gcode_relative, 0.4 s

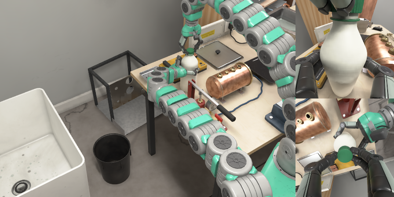R 690 -478 241, 0 0 -100, 64 77 0, 27, tips 0 -23 145, 12 20 146, -12 21 146. L 687 -485 141, -11 -95 -28, -99 12 -1, 72, tips 0 42 145, 12 -46 146, -12 -48 147. Camera 28 722 1176, 46 -58 -68, -81 -59 -4

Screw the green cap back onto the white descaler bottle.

T1 G91 G1 X-0.7 Y0.1 Z-0.8 A-0.2 B0.0 C-48.2 S12.0
T2 G91 G1 X0.0 Y0.0 Z0.0 A0.0 B0.0 C0.0 S57.2
